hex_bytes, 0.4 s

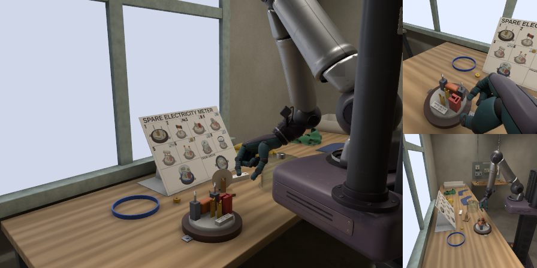R 124 297 818, -35 84 -41, -83 -7 56, 15, tips 15 25 124, 16 68 125, 7 43 74, -10 40 66, -22 40 59. Base. Camera 439, 0 21 98, 100 2 0

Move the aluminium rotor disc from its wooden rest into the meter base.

7F87FB7FA800800800D6380080080080080080080080080080080080080080080096626DA65
